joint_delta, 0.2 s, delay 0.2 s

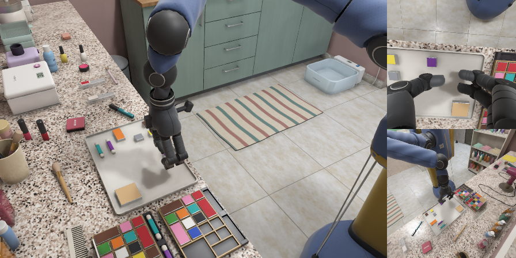R joints -29 115 20 117 -70 14 53, 595 -563 55, 1 0 -100, 24 97 1, 25, tips 0 -25 159, 15 23 160, -15 23 160. Torso joints 538. Base. Camera 966 -55 667, -53 -56 -64, -73 68 0

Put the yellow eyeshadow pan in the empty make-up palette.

R629408411458406470377500t500500500i500499500m500500500 T499
